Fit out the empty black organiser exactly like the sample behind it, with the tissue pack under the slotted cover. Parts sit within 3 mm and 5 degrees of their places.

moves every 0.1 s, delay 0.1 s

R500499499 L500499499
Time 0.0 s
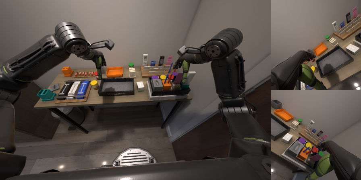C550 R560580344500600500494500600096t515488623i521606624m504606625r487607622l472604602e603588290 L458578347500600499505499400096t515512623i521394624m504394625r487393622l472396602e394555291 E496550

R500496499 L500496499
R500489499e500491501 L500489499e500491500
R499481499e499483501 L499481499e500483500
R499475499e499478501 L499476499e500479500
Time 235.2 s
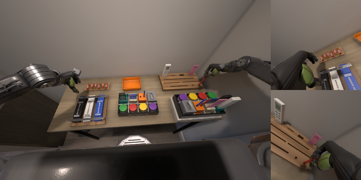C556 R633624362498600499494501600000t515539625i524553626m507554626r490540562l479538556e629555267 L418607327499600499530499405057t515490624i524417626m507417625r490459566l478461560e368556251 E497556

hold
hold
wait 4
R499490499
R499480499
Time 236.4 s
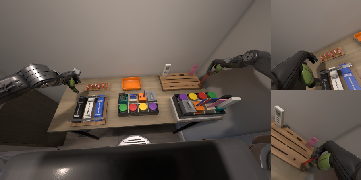C556 R633616362498600499494501600000t515539625i524553626m507554626r490540561l479538556e630552265 L418607327499600499530499405057t515490624i524417626m507417625r490459566l478461560e368556251 E497556

R470464498500496500500
R459470498500495500500
R452474498500494499500e498492503
R449477499501494499500e498492505
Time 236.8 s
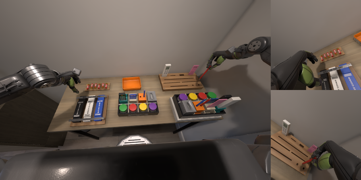C556 R621600362498600499489501599000t515539625i524553626m507554626r490540561l479538556e630550263 L418607327499600499530499405057t515490624i524417626m507417625r490459566l478461560e368556251 E497556

R449480498501494500500e496493510
R449481497500494500500e495492512
R449480495500493500500
R450481493500493500500
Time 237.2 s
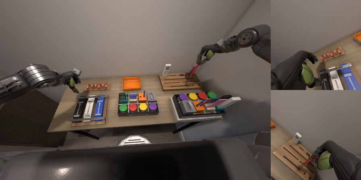C556 R599591362500600500480500598000t515539625i524553626m507554626r490540561l479538556e629546266 L418607327499600499530499405057t515490624i524417626m507417625r490459566l478461560e368556251 E497556

R450481490501494500500
R449480488501494500500
R451481486500494500500
R451481484500494501500
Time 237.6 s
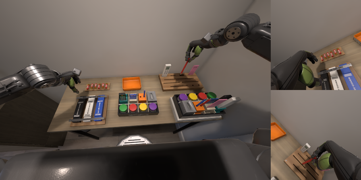C556 R576583358500600501470500595000t515539625i524553626m507554626r490540561l479538556e627544272 L418607327499600499530499405057t515490624i524417626m507417625r490459566l478461560e368556251 E497556

R452482481501494501500e491487513
R453483478501495500500
R454483476501495500500
R455484475501495501500
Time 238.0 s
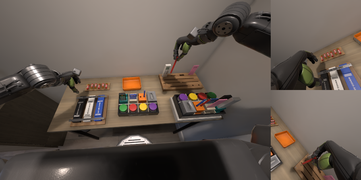C556 R555575351500600502462498593000t515539625i524553626m507554626r490540561l479538556e623538278 L418607327499600499530499405057t515490624i524417626m507417625r490459566l478461560e368556251 E497556

R455485474501494501500
R454488473500494501500
R454495474500495501500e479484520
R455503474501495501500
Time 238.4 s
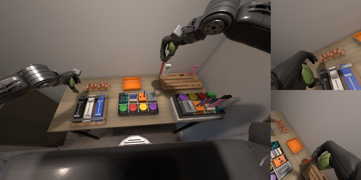C556 R534569340499600503455497589000t515539625i524553626m507554626r490540561l479538556e616533286 L418607327499600499530499405057t515490624i524417626m507417625r490459566l478461560e369556251 E497556

R459515475501495500500
R464528478501495500500
R474539484
R483546489500498501500e488517516
